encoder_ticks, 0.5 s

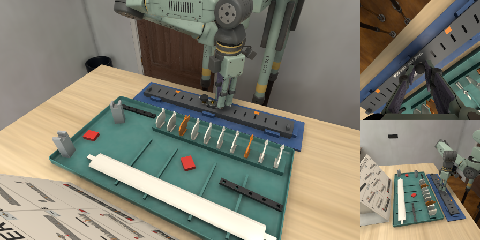R joints 53 111 -63 136 -57 93 -57, 491 111 66, 0 -1 -100, 57 82 0, 24. Torso joints 578. Base. Camera 1009 312 468, -61 -42 -67, -55 83 -2
2652,3307,1327,3593,1398,3102,1401,24,578,0,0,2048

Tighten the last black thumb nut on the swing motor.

2661,3317,1326,3596,1401,3086,2179,18,578,0,0,2048
